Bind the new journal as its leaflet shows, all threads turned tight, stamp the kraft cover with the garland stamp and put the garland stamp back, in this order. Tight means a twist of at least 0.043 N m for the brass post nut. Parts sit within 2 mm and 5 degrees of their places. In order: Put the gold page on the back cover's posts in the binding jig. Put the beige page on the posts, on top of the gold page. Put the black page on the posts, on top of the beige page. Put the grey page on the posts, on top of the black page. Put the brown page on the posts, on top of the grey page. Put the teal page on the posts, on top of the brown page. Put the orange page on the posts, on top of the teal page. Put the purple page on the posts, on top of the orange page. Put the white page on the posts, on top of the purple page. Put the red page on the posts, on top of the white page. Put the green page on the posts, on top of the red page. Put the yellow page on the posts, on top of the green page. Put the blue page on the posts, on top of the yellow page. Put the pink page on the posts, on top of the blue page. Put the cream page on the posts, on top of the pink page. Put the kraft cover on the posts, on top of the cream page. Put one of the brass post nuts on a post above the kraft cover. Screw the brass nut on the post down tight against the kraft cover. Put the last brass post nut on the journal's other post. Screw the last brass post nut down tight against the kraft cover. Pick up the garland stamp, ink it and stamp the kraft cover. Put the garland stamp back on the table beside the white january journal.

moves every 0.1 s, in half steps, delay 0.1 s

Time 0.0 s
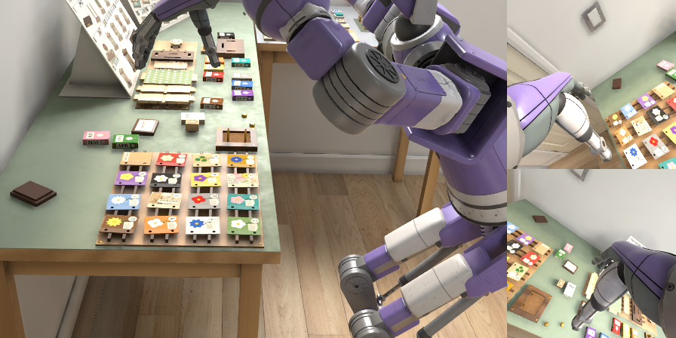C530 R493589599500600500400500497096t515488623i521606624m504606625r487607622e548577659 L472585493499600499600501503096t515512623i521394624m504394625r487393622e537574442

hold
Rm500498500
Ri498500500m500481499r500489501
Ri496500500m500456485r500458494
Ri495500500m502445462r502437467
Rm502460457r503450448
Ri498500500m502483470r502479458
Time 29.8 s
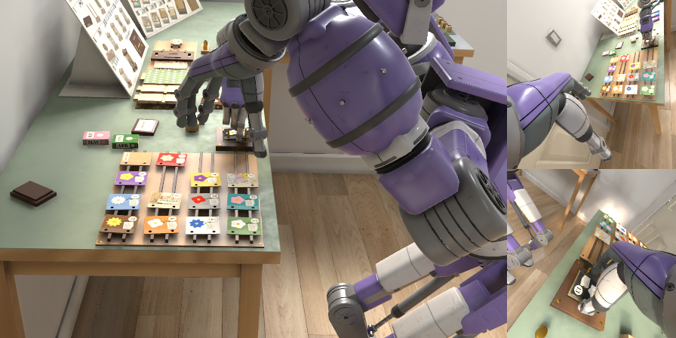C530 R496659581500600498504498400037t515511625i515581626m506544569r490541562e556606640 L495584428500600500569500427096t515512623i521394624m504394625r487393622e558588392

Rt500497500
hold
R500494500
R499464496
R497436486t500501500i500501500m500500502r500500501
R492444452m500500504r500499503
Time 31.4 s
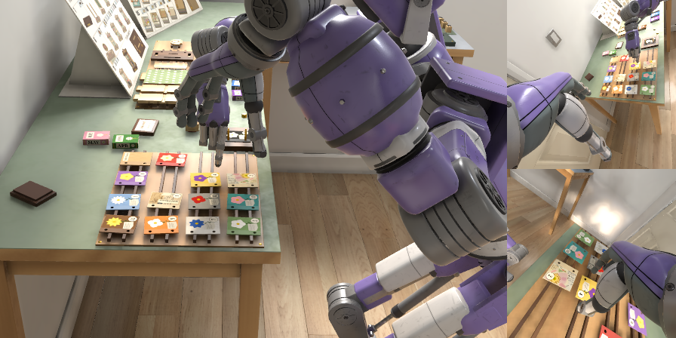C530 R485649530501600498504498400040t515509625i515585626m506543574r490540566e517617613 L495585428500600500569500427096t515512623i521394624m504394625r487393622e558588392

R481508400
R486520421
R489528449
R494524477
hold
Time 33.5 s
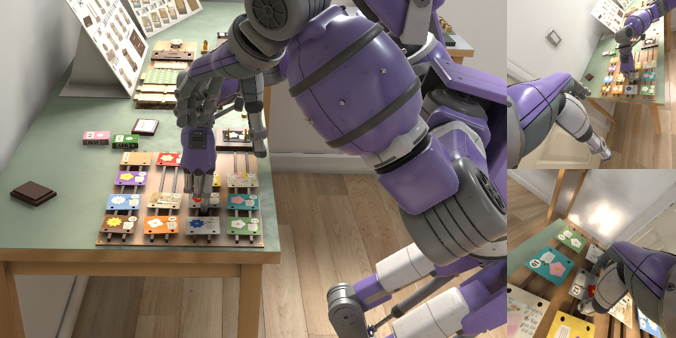C530 R481661509500600498504498400035t515511624i515579625m506543571r490540563e510624599 L495584428500600500569500427096t515512623i521394624m504394625r487393622e558588392

R502476501m500500497
R501454506t500504500r500501498
R504440530i500496500r500501500e503464526
R509442560t500503500i500497500m500500501
R514460587500502500500r500500501
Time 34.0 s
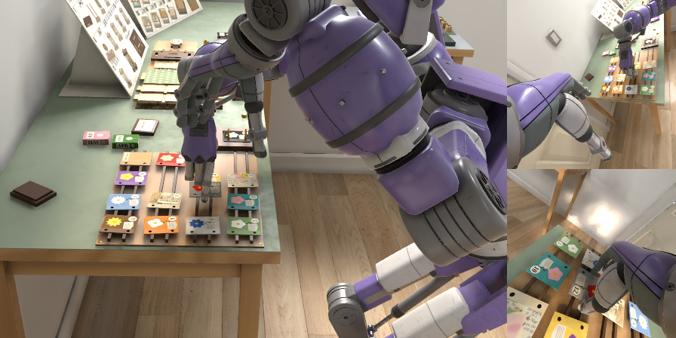C530 R482652513500600498504498400035t515511624i515579626m506543568r490541560e511618605 L495584428500600500569500427096t515512623i521394624m504394625r487393622e558588392

R519486600t500502500m500500502r500500502
R520498604500502500500
R519500607
R519500607502502500500t500504500
R519502607e577474567
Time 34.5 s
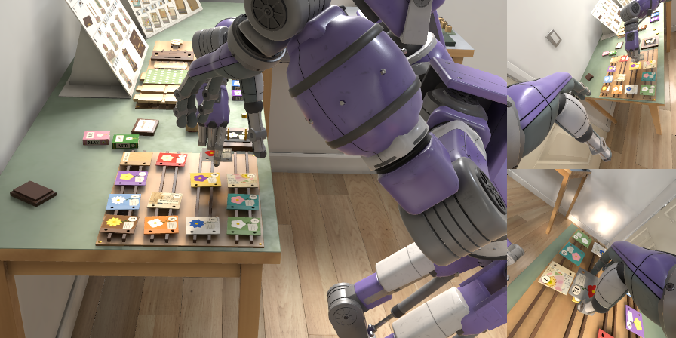C530 R487648539499600497503497400035t515511625i515579626m506543570r490541562e527616624 L495584428500600500569500427096t515512623i521394624m504394625r487393622e558588392

R519502607501502498500t500505500i501496500r500500499
R519500609t500504500m500500499
R518500605
R518500605500502500500
R518504595t500503500
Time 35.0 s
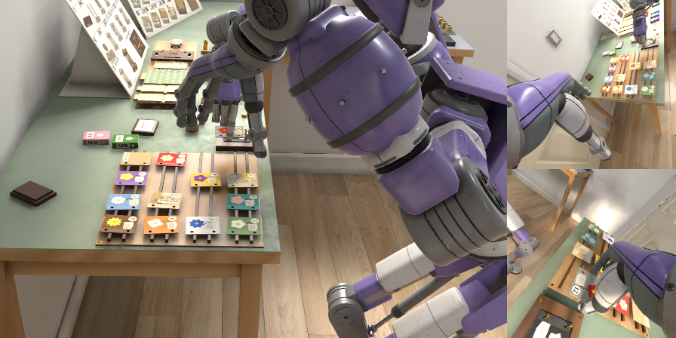C530 R492648566500600498501498400035t515511625i515579626m506543569r490541562e548608637 L495584428500600500569500427096t515512623i521394624m504394625r487393622e558588392

R515510585m500500501
R509520553
R503526526i500497500
R500518508t500505499i500495499
R500506502t500506499m500500499
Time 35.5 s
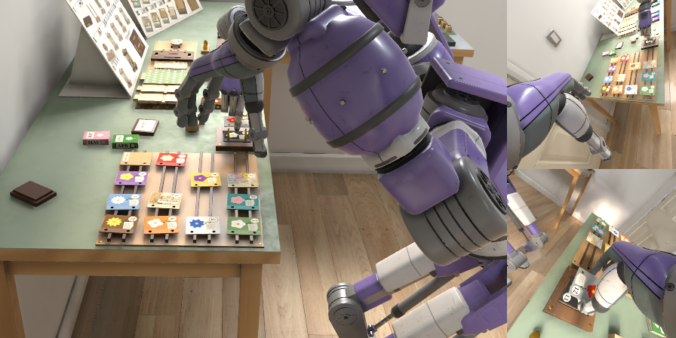C530 R495652581500600497501497400035t515511625i515579626m506543570r490541562e556604640 L495584428500600500569500427096t515512623i521394624m504394625r487393622e558588392

Rm500500498r500500499
Rt500504500i500496500
Rt500502500i500497500m500501500
R500504500502502500500i500498500m500500502r500500501
R500506500t500502500r500499502
R500508500500502500500m500500502
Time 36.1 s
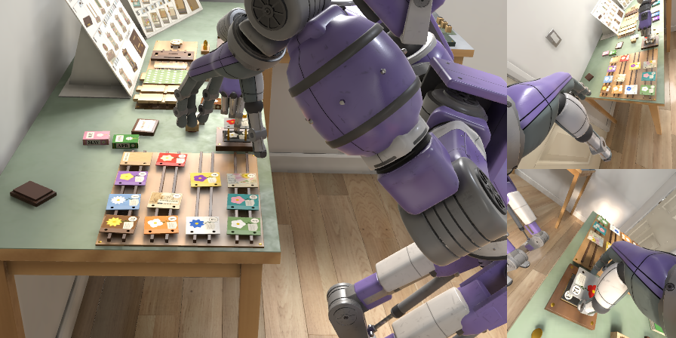C530 R495653581500600498500498400035t515511624i515579625m506544570r490541561e556605640 L495584428500600500569500427096t515512623i521394624m504394625r487393622e558588392

R500508500t500503500i500497500m500500501
R500508500t500504500i500496500
R500510500t500505500m500500499
R500516500t500504500r500501499
R500520500t500503500
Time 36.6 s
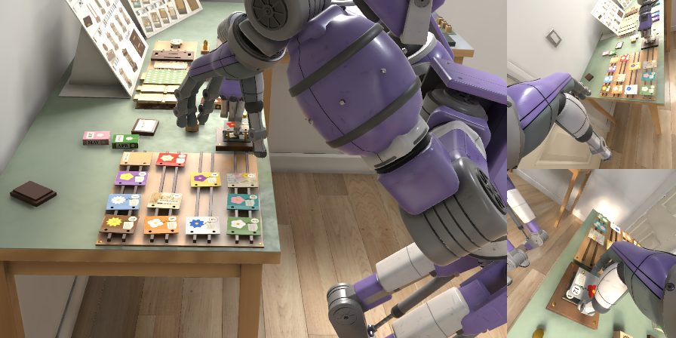C530 R495655581500600498499498400035t515512624i515579626m506544570r490540563e556605640 L495584428500600500569500427096t515512623i521394624m504394625r487393622e558588392

R500520500t500502500i501497500
R500514500m500500501r500500501
Ri500498500
R500502500t500503500i500497500
Rt500504500i500496500
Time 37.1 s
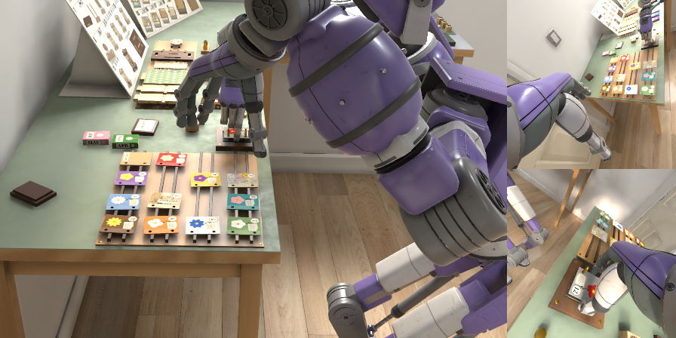C530 R495659581500600498499498400035t515511624i515579626m506544571r490541563e556606640 L495584428500600500569500427096t515512623i521394624m504394625r487393622e558588392

Rm500500499
Rt500503500i500497500
Rt500501500i500499500m500500499
Rt500499500i500501500m500500501
Rt500498500i500502500
Rt500498500i500502500
Rt500497500i500503500
Rt500498500i500504500m500500501r500500501
